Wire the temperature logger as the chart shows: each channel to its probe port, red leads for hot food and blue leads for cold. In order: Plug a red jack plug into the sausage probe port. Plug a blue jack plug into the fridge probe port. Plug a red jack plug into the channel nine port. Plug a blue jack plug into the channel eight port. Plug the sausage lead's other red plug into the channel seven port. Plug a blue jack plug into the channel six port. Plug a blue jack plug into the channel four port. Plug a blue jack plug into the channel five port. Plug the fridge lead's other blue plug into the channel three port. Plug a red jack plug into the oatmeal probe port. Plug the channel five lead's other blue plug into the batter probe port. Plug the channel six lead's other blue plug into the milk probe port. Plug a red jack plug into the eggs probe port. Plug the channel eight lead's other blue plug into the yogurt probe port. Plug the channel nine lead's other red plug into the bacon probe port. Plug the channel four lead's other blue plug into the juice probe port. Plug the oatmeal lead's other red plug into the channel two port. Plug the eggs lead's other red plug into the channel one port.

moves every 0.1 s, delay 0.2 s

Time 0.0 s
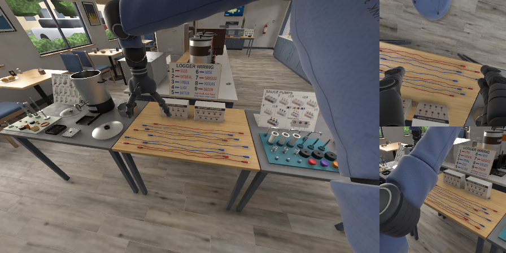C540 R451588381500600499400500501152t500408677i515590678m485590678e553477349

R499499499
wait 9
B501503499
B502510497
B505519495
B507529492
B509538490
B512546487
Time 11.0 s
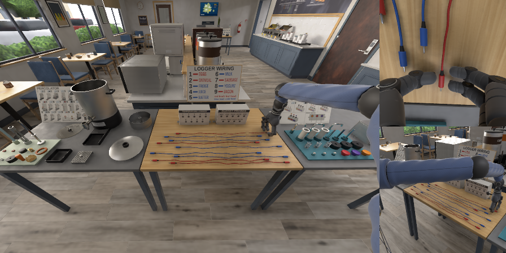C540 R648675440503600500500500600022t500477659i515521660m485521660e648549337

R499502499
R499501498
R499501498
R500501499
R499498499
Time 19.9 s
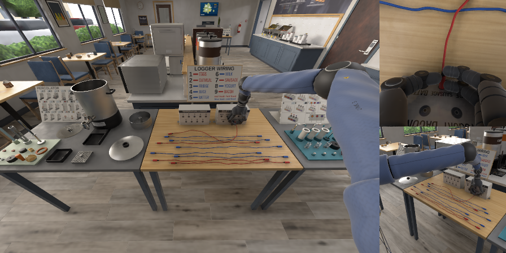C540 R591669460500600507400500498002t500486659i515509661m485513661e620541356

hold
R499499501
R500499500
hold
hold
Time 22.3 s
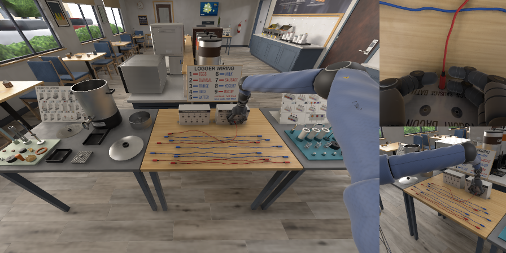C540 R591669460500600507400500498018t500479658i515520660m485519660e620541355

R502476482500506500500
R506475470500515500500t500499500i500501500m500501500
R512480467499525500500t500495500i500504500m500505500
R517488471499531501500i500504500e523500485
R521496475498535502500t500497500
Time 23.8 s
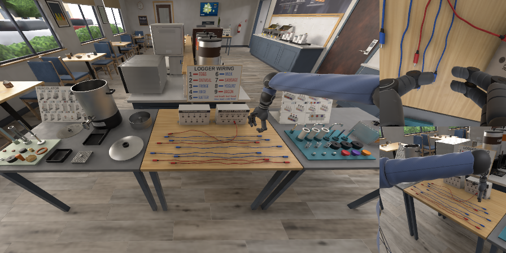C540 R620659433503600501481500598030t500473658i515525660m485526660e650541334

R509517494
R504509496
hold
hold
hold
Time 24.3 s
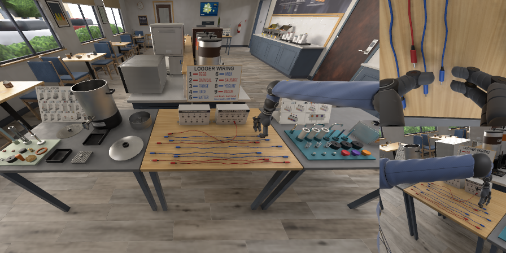C540 R627669431503600500500500600030t500473658i515525660m485526660e652545332

R500503499
R500509499t500504500i500496500m500495500
R500512499t500504499i500498499m500497499
R499511499t500503500i500497500m500497500
R499508499t500503499i500498499m500498499
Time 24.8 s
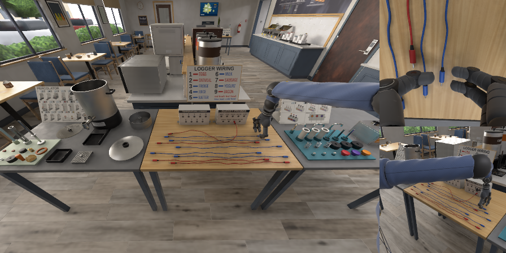C540 R627671431503600500500500600029t500474658i515525660m485525660e652546333

R499505499t500506498i500495499m500495498
R499503499t500499500i500499500m500499500
Rt500502499i500497499m500497499
R499499499t500502502i500497501m500497501
Rm500496501
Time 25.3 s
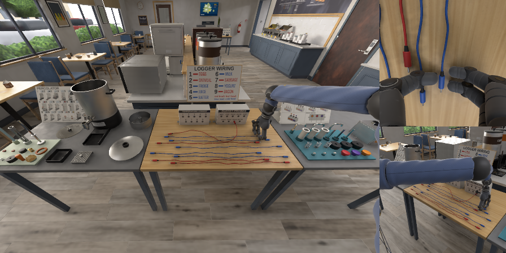C540 R627676431503600500500500600017t500480657i515520659m485520659e651549333

Rt500503501i500497501m500496501
Rt500504500i500496500m500496500
Ri500495500m500495500
Rt500503500i500495500m500495500
Rt500503500i500495500m500495500
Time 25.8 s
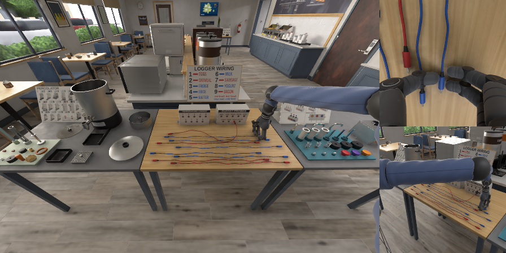C540 R627676431503600500500500600010t500483658i515516660m485515660e651549333

Rt500499500i500495500m500501500
Rt500498500i500495500
Ri500498500
Rt500504498i500499498m500496498
Ri500500499
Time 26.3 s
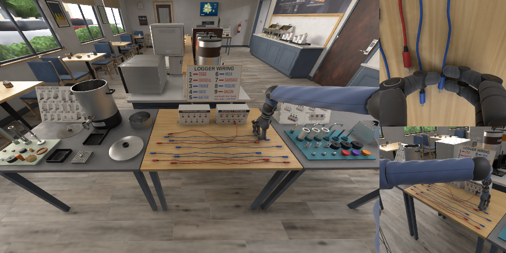C540 R627676431503600500500500600005t500484659i515509660m485513660e651549333

Rm500496499
hold
Rt500504499i500498499m500496499
Rt500504498
R499497499t500505498i500497499m500495498
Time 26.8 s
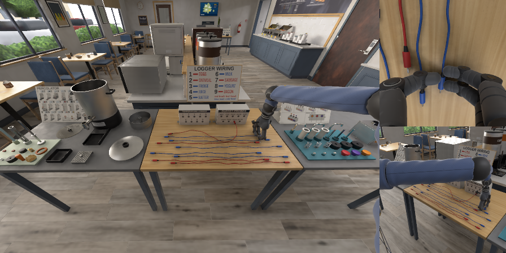C540 R627676431503600500500500600003t500485658i515509660m485512660e651549333

R499489499i500497498
R499479499500499500500t500506497i500496498m500494497e498489501
R495467499500492499500
R489460500500483499500
R479467501500475499500t500507496i500495497m500493497
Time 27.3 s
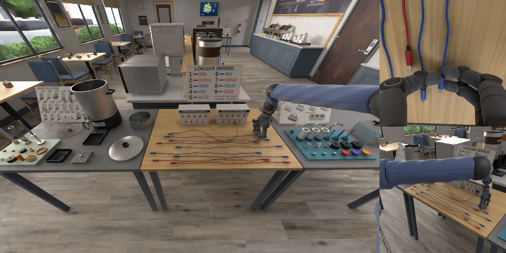C540 R627673431503600500499500600003t500485659i515509660m485512660e652546333

R470478503500469500500
R464489504499466499500t500508495i500494497m500492496e483488513
R462493506499465499500e480490516
R461496507500465500500t500509495i500493497m500491496e480493516
R462496507500466500500e481495515
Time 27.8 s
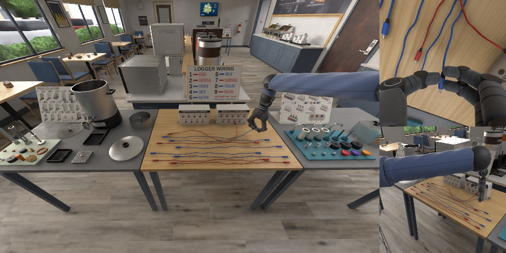C540 R616659433504600502453500588002t500485659i515509660m485512660e649536335

R462498507500466500500t500510494i500493496m500491495e478496517
R463500509500466500500e475494518
R463501511501466500500t500512493i500492495m500490494
R464502513501467499500e477508518
R465507519501474499500e474518521
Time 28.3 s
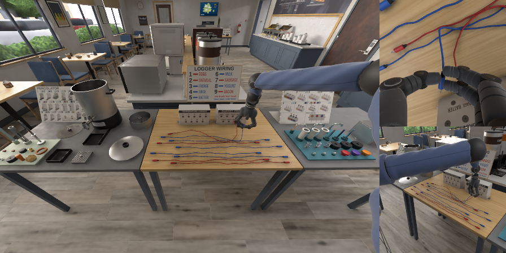C540 R595658437502600504409500541002t500485659i515509660m485512661e637531343

R469514524500482500500t500513493i500491495m500488494
R480516525500490500500
R492516523t500514491i500490494m500487493
R499512516
R500508510t500515490i500488493m500486492
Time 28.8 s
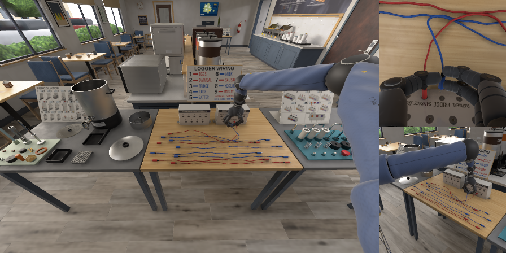C540 R580664448501600504400501499002t500486659i515509660m485512661e623536353

R500502505
hold
Rt500516489m500485491
hold
Rt500517489i500487492m500484491
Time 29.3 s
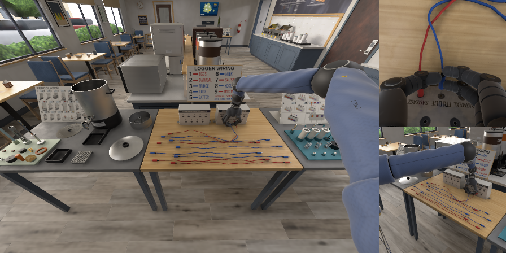C540 R579669454500600504400500499001t500486659i515509660m485512661e618540356

R499498500
R499498502
R499498503
R499498503
R499498504
R499498504
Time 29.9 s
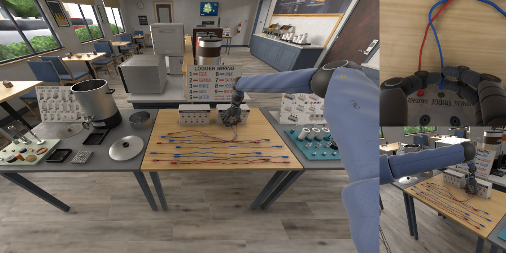C540 R579669455500600505400500499001t500486659i515509660m485512661e617540357

R499498503
R499498503500500500500
R500498502
hold
hold
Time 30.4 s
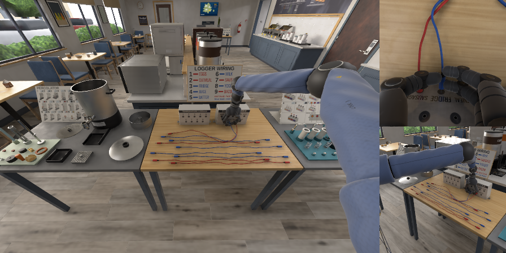C540 R579669457500600504400500499001t500486659i515509660m485512661e615541358

R500498501
R500497503
R500497505
R500498506
R500497506
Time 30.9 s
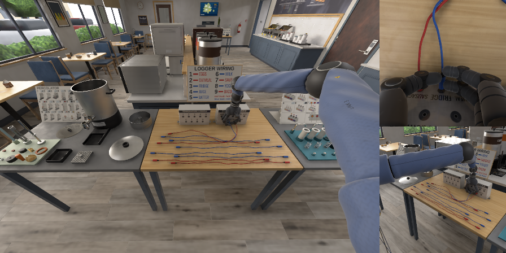C540 R579669458500600504400500499001t500486659i515509660m485512661e614541358

R500497507
R500498508
R500498504
R500498500
R500498498
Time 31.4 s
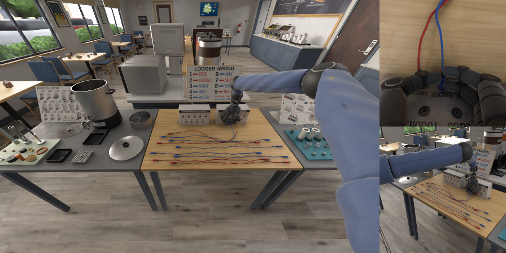C540 R580669460500600504400501499001t500487659i515509660m485512661e612542360

R500498497
R499498499
R499498502
hold
R500498501
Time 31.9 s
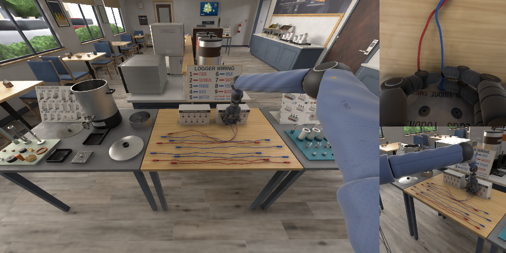C540 R579669460501600504400501499001t500487659i515509660m485512661e613542359

R500498500
hold
hold
R499498499
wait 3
R499498499500500500500t500517488
Rt500513491i500491494m500488493
Rt500502496i500501497m500498496
Rt500494499i500509499m500506498
Rt500493500i500510500m500507499
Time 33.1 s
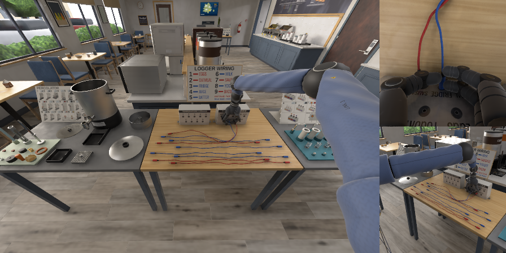C540 R579669460500600504400501499001t500487659i515509660m485512661e612542359

Rt500492501i500510501m500507500
Rt500494501i500504501m500503501
Rt500495501
R500498498t500494501i500502500m500502500
R500490495
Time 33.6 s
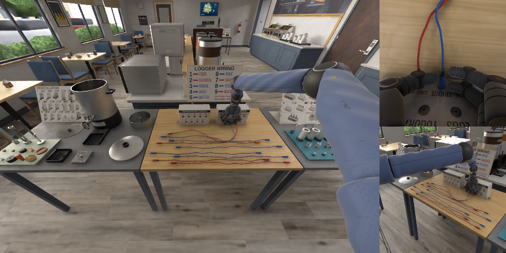C540 R579669460501600504400501499017t500480658i515519660m485519660e612542359

R499480489
R490474477t500501500
R478477465t500499500i500504500m500504500
R463484461500497500500i500505500m500505500e510488493
R451491462499493501500i500504500e498492500
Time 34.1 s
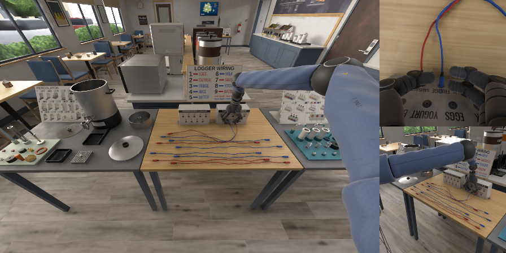C540 R578662455501600505400501499024t500474659i515521660m485521660e618537356

R444496465499487500500e491496504
R442499466499481500500e485496507
R442499467499477500500e480494509
R443498467499476500500e478495510
R442498468499475500500e477496510
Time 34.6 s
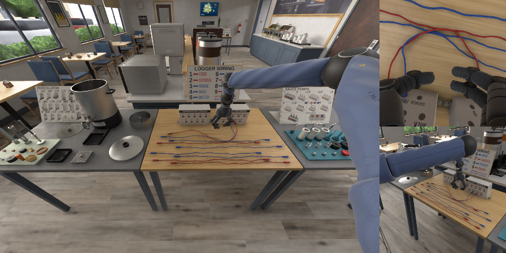C540 R553658436500600505402501480030t500473659i515526660m485526660e619530355

R442499468499475500500e473497511
R443500468499475500500e471497511
R443501468499475500500e470497511
R443501468499475501500e467497511
R442501467499475501500e464498511
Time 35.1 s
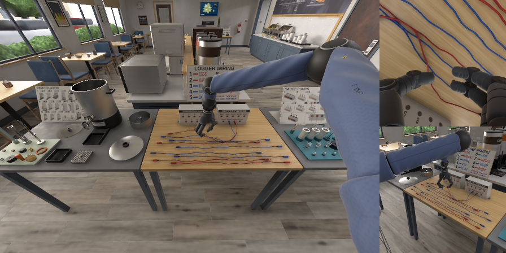C540 R523658419499600504421502438030t500473659i515526660m485526660e605526360

R443501467499475500500e461499511
R443502468499475500500e458499510
R443503468500475500500e456500509
R443503467500475500500e454501508
R443502468500477500500e453502507
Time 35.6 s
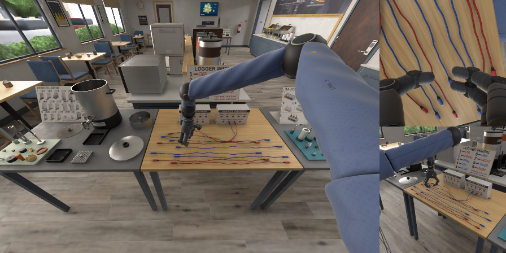C540 R492659402497600502458501409030t500473659i515526660m485526660e584524366

R444504468500480500500e452503505
R447506470500486500500e455507504
R452507473499492501500e460511503
R461510478e466512502
R471514483500499500500
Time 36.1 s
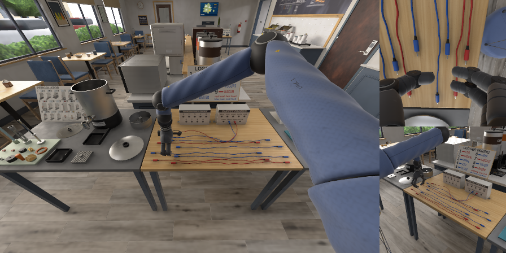C540 R463662385498600501496501400030t500473659i515526660m485526660e559524369

R480513488
R488511493
R494506497
R498501498
hold
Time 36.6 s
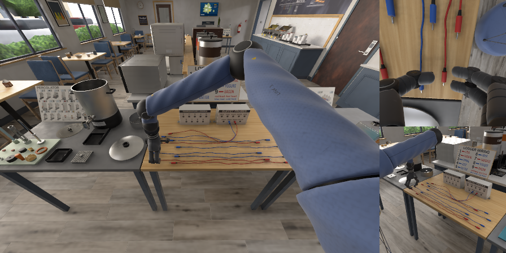C540 R449669378498600500500500400030t500473659i515526660m485526660e545529370

hold
R499505498t500504500i500497500m500497500
R498511498t500503499i500499500m500499500
R498513498t500507498i500496499m500496499
R498511498500500501500t500500499i500499500m500499500
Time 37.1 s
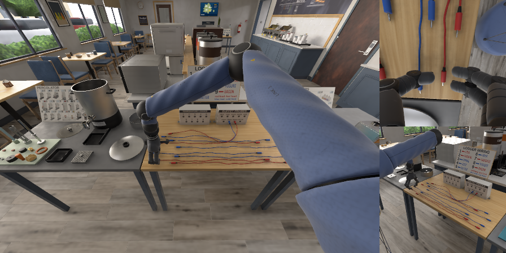C540 R448670377497600500500500400029t500474659i515525660m485525660e544530370

R499508497t500503499i500496499m500496499
R499504498t500499501i500498500m500498500
Rt500501499i500498499
Rt500498501i500501501m500501501
Rt500499501i500500501m500500501
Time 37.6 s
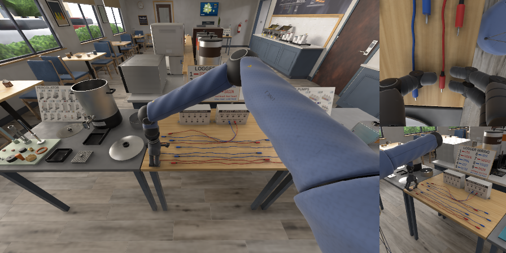C540 R448676377496600500500500400020t500478658i515521659m485522659e544535370

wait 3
R499500499
R500501499
R500502499
R499503499
R499503499
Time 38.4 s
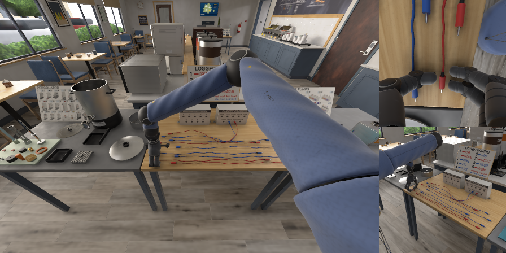C540 R448676377496600500500500400021t500477659i515521660m485521660e544535371

R499498499
Ri500501501
hold
hold
hold
hold
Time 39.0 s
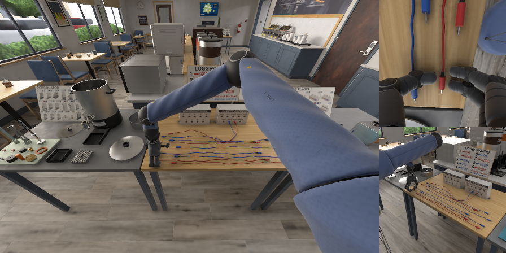C540 R448676377496600500500500400021t500477659i515521660m485521660e544536371

R499498498500501499500
R500497498t500504500i500496500m500496500
Rt500505500i500495500m500495500
Rt500505500i500495500m500495500
Rt500504500i500495500m500495500
Rt500503500i500495500m500495500
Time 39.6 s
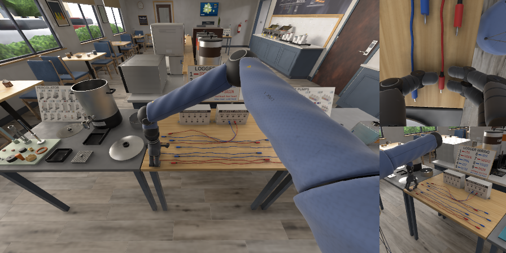C540 R448676376497600500499500400014t500481659i515518660m485518660e544535370

Rt500503500i500495500m500495500
Rt500504500i500495500m500495500
Rt500499500i500495500m500499500
R499499499i500495500
Ri500494499
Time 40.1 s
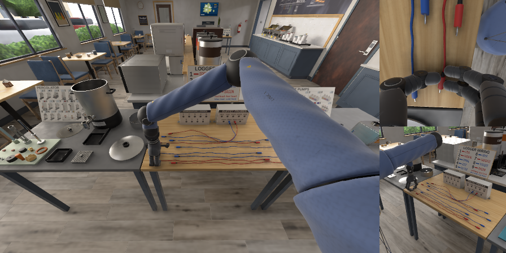C540 R448676376497600500499500400004t500485659i515511661m485512661e544535370

Ri500494499
Rt500504498i500498498m500497498
Rt500505498i500498498m500496498
hold
hold
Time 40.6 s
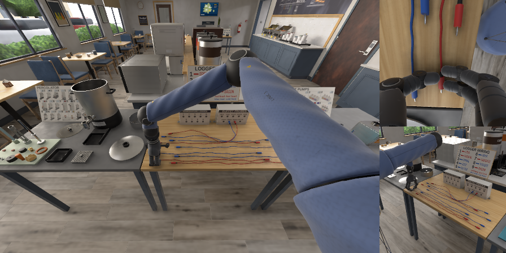C540 R448676376497600500499500400003t500484659i515507660m485512660e544535370

Rt500504498i500497498
Rt500505498i500496498m500496498
hold
R499500500
Rt500506497i500495497m500494498
hold
Rt500507496i500494496m500494497
R499498499
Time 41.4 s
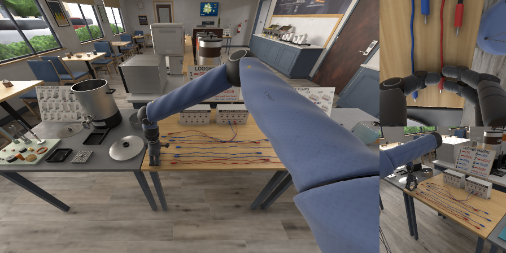C540 R448676376497600500499500400002t500485659i515508661m485512660e544535371

R500490499t500508496i500493496m500493497
R503480502
R515475514500503500500t500509495m500492496
R528476527500507500500t500510495i500492496
R539480537500517500500e538490499
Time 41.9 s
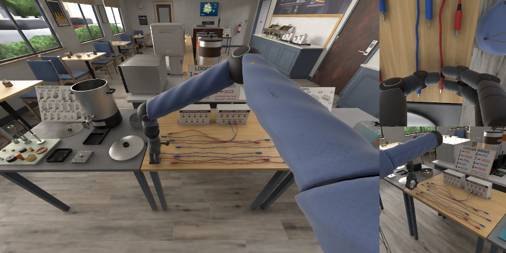C540 R449670377497600500498500400002t500485659i515507661m485512661e545532370

R544484542500528500500t500511494i500491495m500490495
R546487543500533500500
R546488543500535500500t500512493i500490494m500489495
R546490541500536500500e536507498
R547492541501536500500e533506497
